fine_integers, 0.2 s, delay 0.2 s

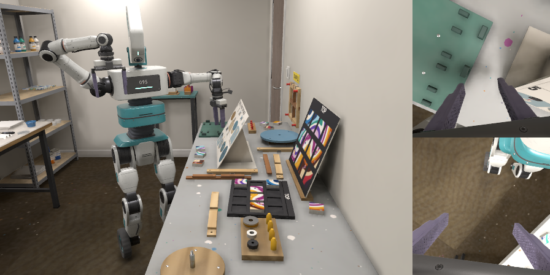R 306 -212 368, 0 0 -100, 0 100 0, 128. L 268 427 96, 0 6 -100, 100 4 0, 65. Base. Camera 1948 -504 633, -85 42 -31, 45 89 -4
30612,-21198,36806,-4,31411,23,12800,26811,42718,9650,-21535,-22310,-651,6517,0,0,0

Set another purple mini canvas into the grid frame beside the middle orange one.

30631,-21187,36809,-3,31406,6,12800,24168,54254,9679,-19916,-23125,-1184,6517,28,-1,-1
